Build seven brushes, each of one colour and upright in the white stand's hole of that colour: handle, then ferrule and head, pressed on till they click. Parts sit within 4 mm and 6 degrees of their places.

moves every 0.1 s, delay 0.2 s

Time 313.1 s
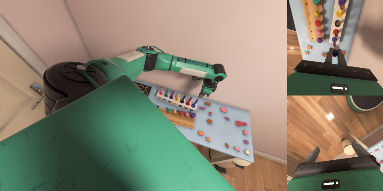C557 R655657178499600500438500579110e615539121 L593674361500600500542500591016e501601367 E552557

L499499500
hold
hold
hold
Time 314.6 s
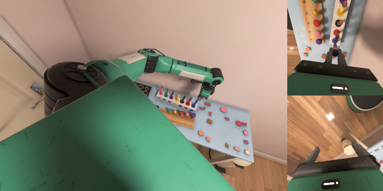C557 R655657178499600500438500579110e615539121 L593681360500600500541500591016e502603365 E552557

hold
hold
L499500501
hold
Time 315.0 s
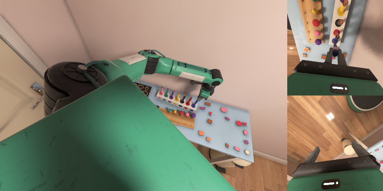C557 R656657178499600500438500579110e616540122 L594683360500600500541500591016e503604365 E552557

hold
hold
hold
L498499500
hold
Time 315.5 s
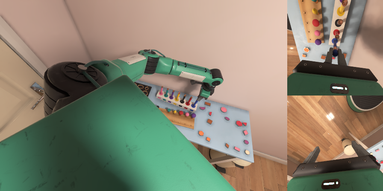C557 R655657178499600500438500579110e616539121 L593683360499600500541500591016e503604364 E552557

L499499500
hold
L499499500500500500515
L499499500500500500513
hold
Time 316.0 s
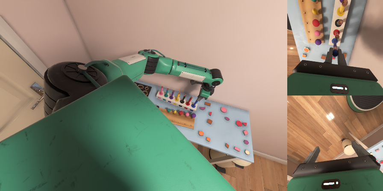C557 R655657178499600500438500579110e615539121 L593683360499600500541500591016e503604364 E552557

hold
hold
L498498500
L497494499
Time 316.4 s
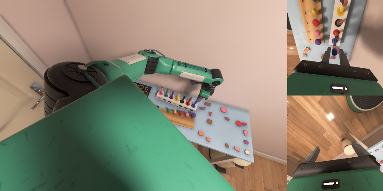C557 R655657178499600500438500579110e615539121 L593682360499600500541500591029e503604364 E552557

L497480501
L495467503500499500500
L487461504500497500500
L477467500500496500500
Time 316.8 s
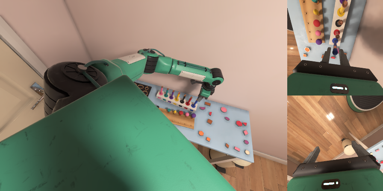C557 R655657178499600500438500579110e615539121 L593679360499600500542500591029e502603365 E552557

L468491491500495500500
L463519482500494500512
L463542477500494500500e476518498
L468551476499495500500
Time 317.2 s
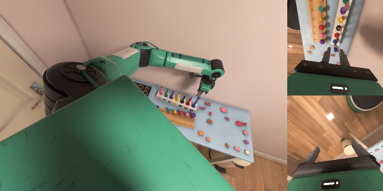C557 R655657178499600500438500579110e615539121 L585668360500600500537500593029e493599371 E552557

L473555477499496500500
L477552480500495500500
L483540486500496500500
L489525491
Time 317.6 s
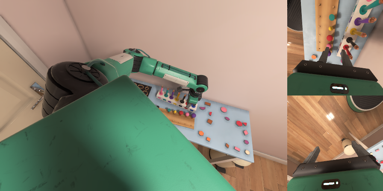C557 R656657178499600500438500579110e616539121 L572687350500600500529500596041e484608369 E552557

L495512496
hold
hold
hold
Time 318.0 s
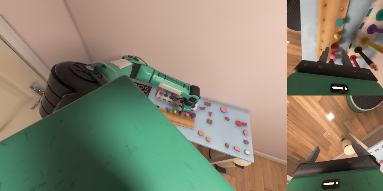C557 R656657178499600500438500579110e616539121 L568699346500600500526500597041e482613365 E552557

hold
L498499500
hold
L499499500500499500500
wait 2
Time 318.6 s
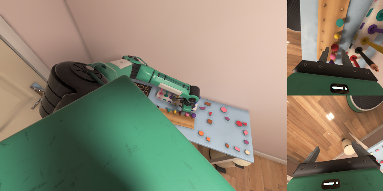C557 R655657178499600500438500579110e616539121 L568700345500600500526500597041e482613365 E552557

hold
hold
L498499500
hold
L498500501
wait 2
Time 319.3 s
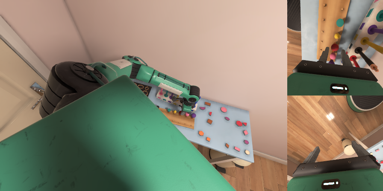C557 R655657178499600500438500579110e616539121 L568700345500600500525500597041e482613365 E552557

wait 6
L498504499
L498510499
L498519498
L498525499
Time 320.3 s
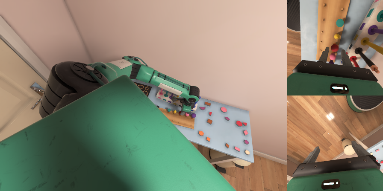C557 R655657178499600500438500579110e616539121 L567701345499600500525500597041e482614365 E552557

L497525499
L498518500
L499510501
L499504501500500499460
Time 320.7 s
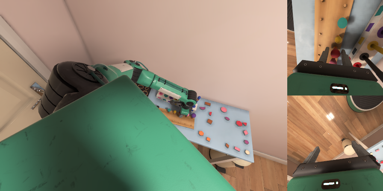C557 R655657178499600500438500579110e616539121 L567710345499600500525501597041e483618362 E552557

hold
hold
hold
hold
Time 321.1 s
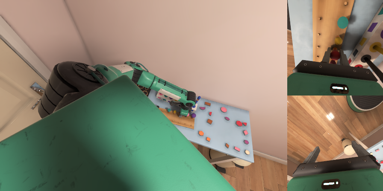C557 R655657178499600500438500579110e616539121 L567713345500600500525500597028e483619361 E552557

L499495500
L499490501500501500500
L500477503e500488509
L501464506500502500500
L505451511500503500500
L508447515500504501500
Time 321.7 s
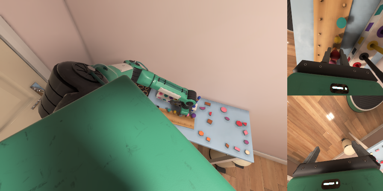C557 R655657178499600500438500579110e616539121 L567710345500600500526500597028e482617363 E552557

L515446520500505501500
L519451524500505501500
L524461527500506500500
L526472528500507500500
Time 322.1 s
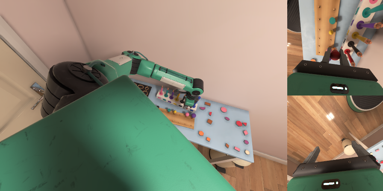C557 R656657178499600500438500579110e616540121 L571687352500600500531500595028e483608369 E552557

L521484523500506500500e522487501
L514492515500505500500
L506497507
L500499502
